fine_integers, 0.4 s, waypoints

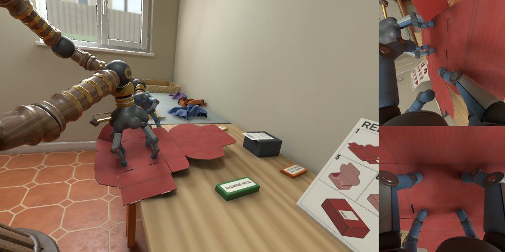R 589 -32 26, 22 1 -97, 68 71 17, 120, tips 0 -70 179, 69 0 179, 0 69 179, -71 0 179. L 648 187 66, 0 -90 -43, -58 35 -74, 15, tips 0 0 179, 86 0 178, 0 -34 132, -88 0 178. Base. Camera 495 -755 380, 35 88 -31, 94 -34 10
58856,-3241,2622,11134,27132,1411,12000,0,-7019,17863,6950,14,17854,25,6941,17869,-7129,-10,17907,64822,18657,6635,7296,-23034,14484,1481,0,20,17850,8576,6,17827,12,-3421,13223,-8777,35,17802,0,0,0

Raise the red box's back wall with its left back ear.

59002,-3243,1536,11061,26920,1345,12029,0,-6965,17899,7600,41,18056,45,6891,17879,-6504,-211,17926,64865,13740,6623,7271,-23063,14496,1442,0,-51,17812,9418,6,17936,23,-3402,13296,-9514,37,17856,-2,0,2
